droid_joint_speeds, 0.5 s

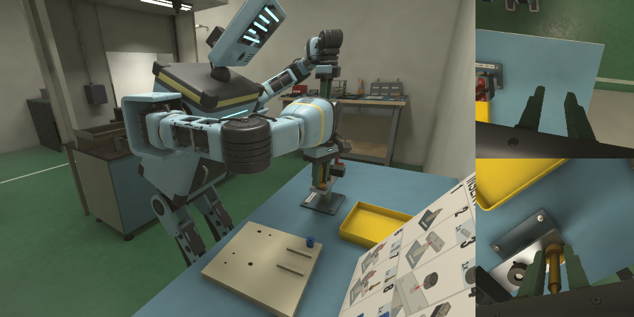R joints 115 16 -86 96 -89 93 105, 468 -15 103, -1 1 -100, -42 -91 0, 25. L joints 156 62 -97 112 -61 110 43, 388 319 314, 0 1 -100, 18 98 1, 28. Torso joints 418. Base. Camera 625 -714 434, -51 79 -34, 85 53 -4

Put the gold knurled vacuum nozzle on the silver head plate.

[-0.01, 0.01, 0.01, 0.02, -0.02, 0.00, 1.64, 0.82, 0.00, 0.00, 0.00, 0.00, 0.00, 0.00, 0.00, 0.74, 0.000, 0.000, 0.000, 0.000]
